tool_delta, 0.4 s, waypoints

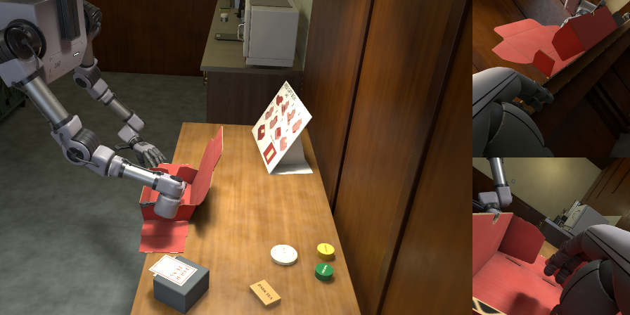R -197 949 1397, -4 81 58, 4 -58 81, 50, tips 16 15 124, 23 80 126, 5 80 125, -14 81 122, -35 81 109. L -325 1037 1722, 43 78 -46, -53 63 57, 96, tips 16 12 123, 26 -106 124, 5 -107 126, -16 -106 122, -40 -101 104. Base. Camera 1763, 2 49 87, 100 -5 0

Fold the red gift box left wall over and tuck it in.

R503497505499500500519t496481499i500500500m500500500r500500500l500500500 L499493535502500500500t500500500i501499500m500500499r500500500l500499500 B500500500
